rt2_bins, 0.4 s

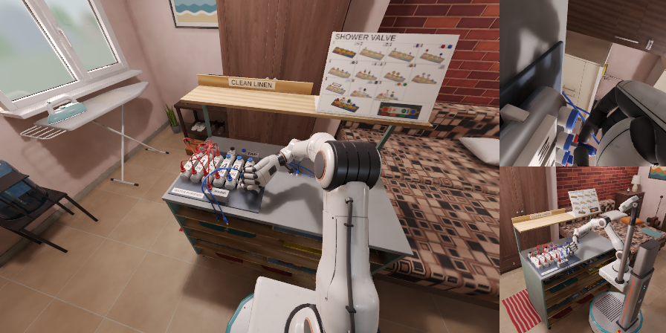R 535 343 955, 7 91 -40, -100 7 -2, 0, tips 25 51 155, 27 79 157, 9 64 89, -15 62 79, -32 59 72. Base. Head 14 43. Camera 22 176 1541, 71 17 -69, 23 -97 0

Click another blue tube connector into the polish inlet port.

0 128 127 127 134 127 128 255 128 128 128 128 128 128 128 128 128 128 128 128 128 128 128 128 128 128 128 128
